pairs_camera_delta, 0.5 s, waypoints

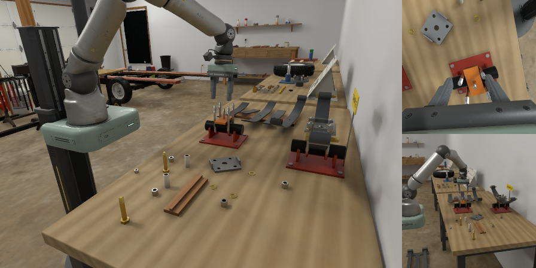R 77 -143 952, -4 97 26, -79 -19 58, 62. Base. Camera 1216, -3 -93 -37

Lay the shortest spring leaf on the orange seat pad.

position x=+0 y=+0 z=+0 rotation rx=-0.1 ry=+0.0 rz=+0.0 | base forward=+2 left=+122 turn_left=+0.2
